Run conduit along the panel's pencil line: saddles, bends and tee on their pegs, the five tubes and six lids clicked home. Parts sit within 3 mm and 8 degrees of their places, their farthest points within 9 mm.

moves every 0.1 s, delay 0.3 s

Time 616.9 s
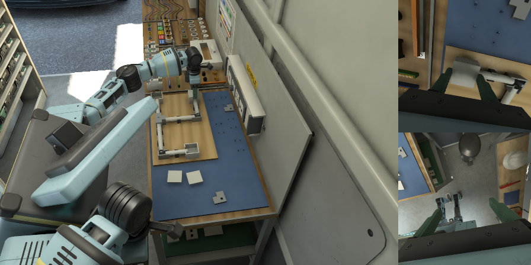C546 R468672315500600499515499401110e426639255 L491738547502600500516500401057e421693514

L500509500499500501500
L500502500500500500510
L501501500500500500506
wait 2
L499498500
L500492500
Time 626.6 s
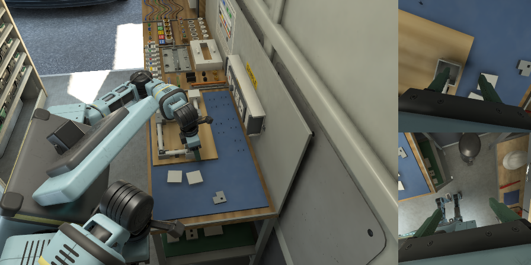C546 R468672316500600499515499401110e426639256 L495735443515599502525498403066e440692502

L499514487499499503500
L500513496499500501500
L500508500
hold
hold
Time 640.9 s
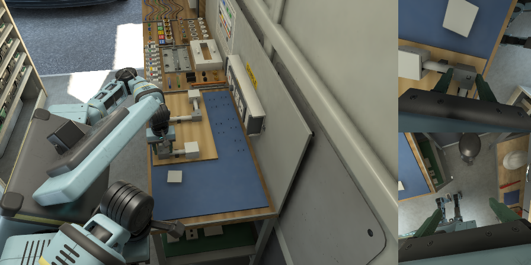C546 R468672316500600499515499401110e426639255 L461741451501600500401501484053e419697515

L501486498500500500514
L506488489500502500500
L512493478500504500500
L517497467500506500500
L520499460500507501500e543497473
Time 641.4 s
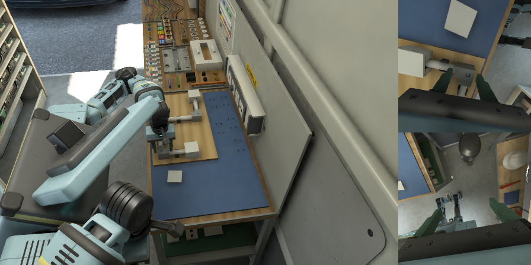C546 R468672316500600499515499401110e426639255 L461737450501600500401501484062e419696515

L521500459500507501500e542496469
L519501464500506500500e534497471
L513508474499505500500
L507514485499503500500
L503515494
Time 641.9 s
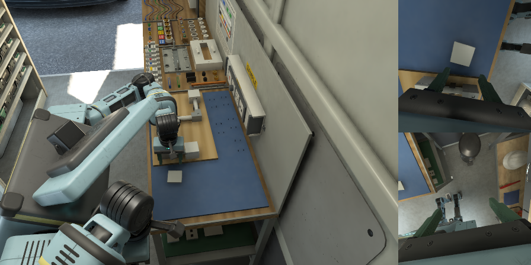C546 R468672316500600499515499401110e426639256 L471736431500600500400500496067e440694502

L501511498
L500506500
hold
hold
hold
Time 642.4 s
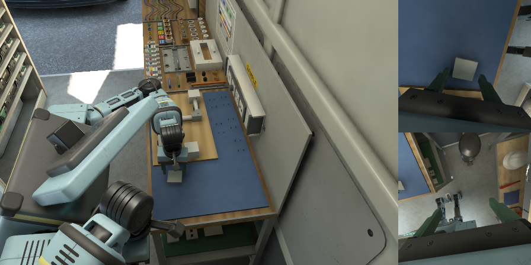C546 R468672316500600499515499401110e426639256 L474742425500600500400500500067e446697496

hold
L500504500
L500509500
L500514501
L500515501
L500511500
L499507499
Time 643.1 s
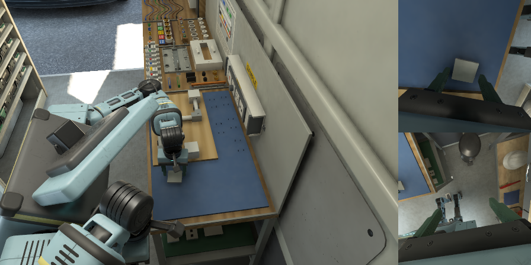C546 R468672316500600499515499401110e426639255 L474744425500600500400500499067e446698496

hold
L500501500
L500500500500500500480
hold
L500500500
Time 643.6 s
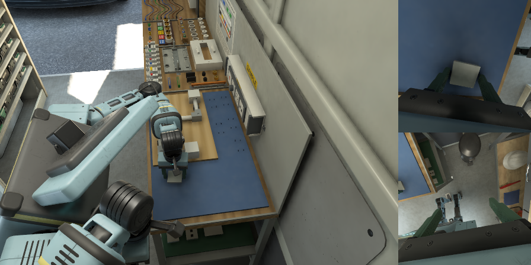C546 R468672316500600499515499401110e426639255 L474749425500600500400500499067e446701497

hold
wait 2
L500491500
L500480502
L498470512
L494466524500499500500
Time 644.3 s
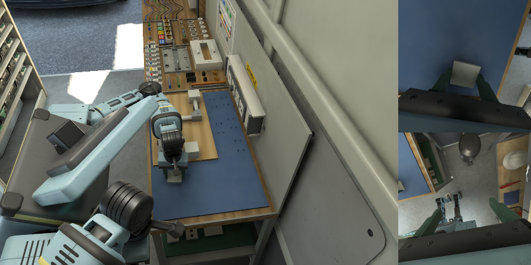C546 R468672316500600499515499401110e426639255 L474749425500600500400500499057e446701497

L490473537
L488483547500498500500e461492530
L488491552e454494531
L487496552501498500500
L487499552501498500500
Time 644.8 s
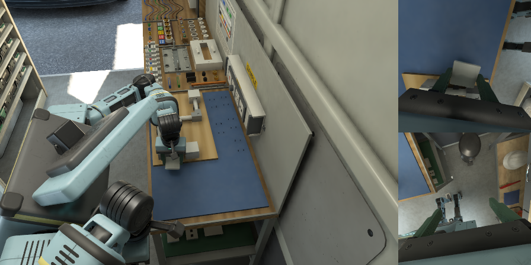C546 R468672316500600499515499401110e426639255 L472735435501600499400501499057e438695503

L487500551500498500500
L487500552500498500500
L487500553501498500500
L487500552501498501500
L487500552500498500500
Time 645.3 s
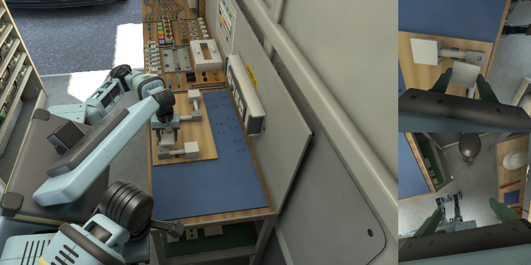C546 R468672316500600499515499401110e426639255 L464732463501600499400501495057e411694518

L487500552500498500500
L487500552501498500500
L487500552501498500500
L487500552501498500500
L488500552501498500500
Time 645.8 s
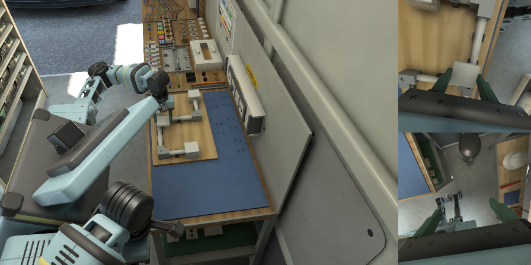C546 R468672316500600499515499401110e426639255 L457732492501600499400501491057e387695521

L487500551500498500500
L487500551500498500500
Re501500500 L488500551501498500500e492503499
L488502546501498500500
L491503537
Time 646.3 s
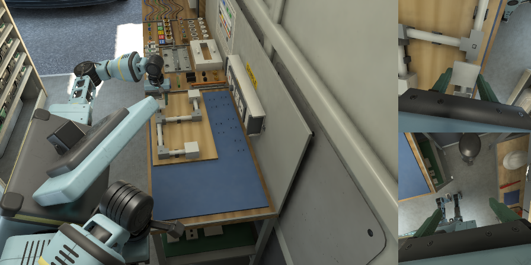C546 R468672316500600499515499401110e426639256 L449732521501600499401501487057e373693520

L494505524
L497506513500499500500
L499505505
hold
L500500499501500500500
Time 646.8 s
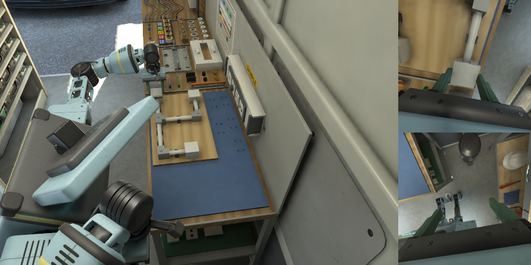C546 R468672316500600499515499401110e426639255 L443733543501600499401501485057e370694520

hold
hold
hold
L501502500
L501505499
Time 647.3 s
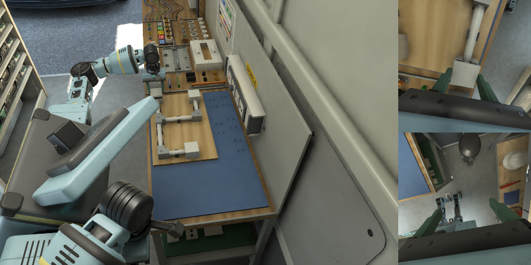C546 R468672316500600499515499401110e426639255 L443735544501600500401501484057e370694520

L501507499
L500508500
L500509500
L500510500
L500513500
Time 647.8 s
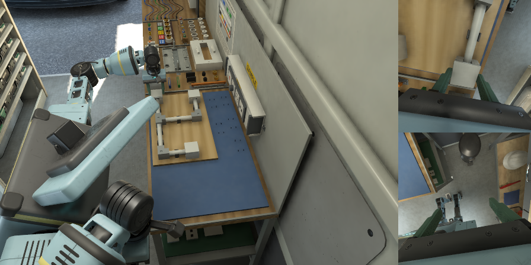C546 R468672316500600499515499401110e426639255 L443737544501600500401501484057e370694520

L500516500
L500516500
hold
hold
L500509500
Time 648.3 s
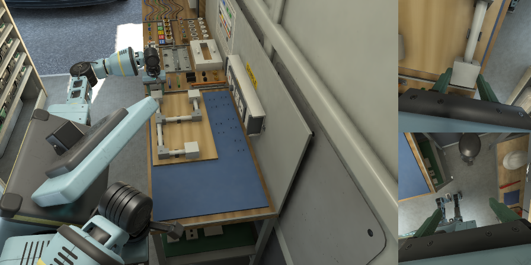C546 R468672315500600500515500401110e426639255 L443738544502600501401502484057e370694520

L501502500500500500510
L501501500500500500506
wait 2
L499497500
L499489499
L499479497500500500527
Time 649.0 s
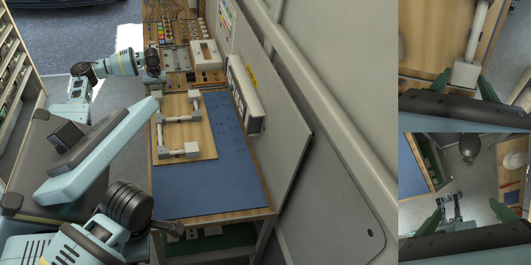C546 R468672316500600499515499401110e426639255 L444739544502600501401502484063e370694520

L498465492
L496456487
L494456484
L493462484
L495474488499500501500
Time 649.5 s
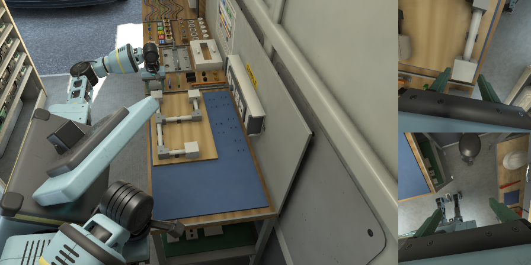C546 R468672316500600499515499401110e426639255 L443729542502600501401502484063e370693520

Re500500500 L497485492e501493500
L499493496e499492499
Le500496500
hold
hold
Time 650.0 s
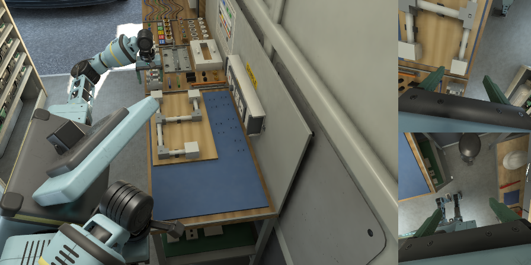C546 R468672316500600499515499401110e426639255 L440712535501600500401501484090e372691520

L500500500
hold
hold
hold
hold
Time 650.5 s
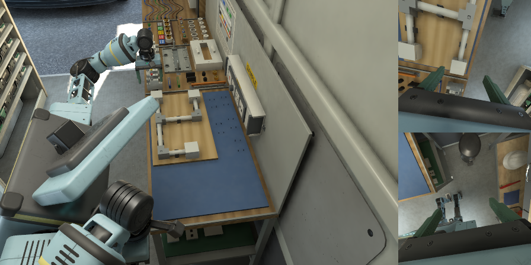C546 R468672316500600499515499401110e426639255 L440711535501600500401501484090e371690520

hold
hold
hold
hold
hold
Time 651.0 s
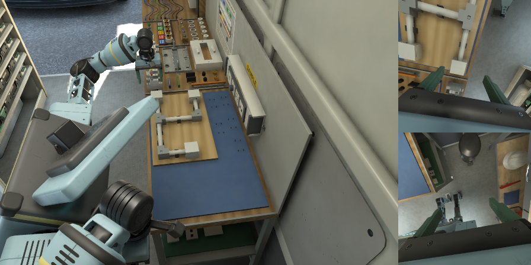C546 R468672316500600499515499401110e426639255 L440711535501600500401501484090e372690520

done
